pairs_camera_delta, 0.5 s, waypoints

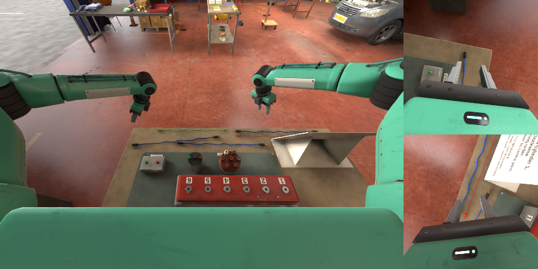R 339 -135 739, 35 55 76, 50 58 -65, 44. L -337 -92 680, -53 54 65, -2 -78 63, 44. Base. Head 0 53. Camera 709, 0 -60 -80

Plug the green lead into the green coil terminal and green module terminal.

R: position x=-145 y=+39 z=+79 rotation rx=+19.9 ry=+26.0 rz=+5.9 | L: position x=+48 y=+10 z=+125 rotation rx=+1.2 ry=-9.2 rz=+8.3 | base forward=+0 left=+0 turn_left=+0.0
